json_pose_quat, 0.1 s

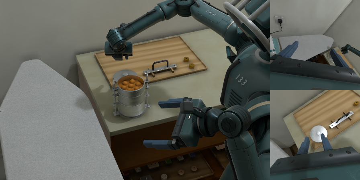R 544 -446 156, 2 -62 -78, -100 -2 0, 40. L 362 312 450, 84 -37 -39, -27 -92 28, 110. Base. Camera 333 1161 1199, 8 -79 -60, -100 -8 -2
{"right": {"position": [0.544, -0.446, 0.156], "rotation": [0.229, 0.676, -0.660, 0.235], "gripper": 0.040}, "left": {"position": [0.362, 0.312, 0.450], "rotation": [0.194, 0.834, -0.040, 0.515], "gripper": 0.110}, "base": [0.000, 0.000, 0.000]}

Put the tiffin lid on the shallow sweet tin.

{"right": {"position": [0.539, -0.478, 0.114], "rotation": [0.213, 0.715, -0.618, 0.248]}}
